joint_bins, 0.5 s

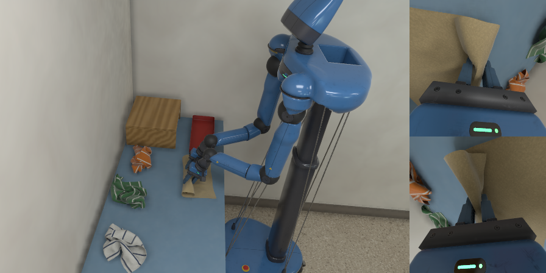R joints -27 -3 93 -13 -66 -60, 484 -64 874, 46 0 -89, -89 0 -46, 20. L joints -28 -2 93 -14 -67 -59, 484 57 874, 46 0 -89, 89 1 46, 26. Torso joints 807. Base. Camera 471 1508 2245, -3 -81 -59, -100 -3 9

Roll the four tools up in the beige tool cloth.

128 128 128 128 128 128 53 128 128 128 128 128 128 59 128 128 128 128
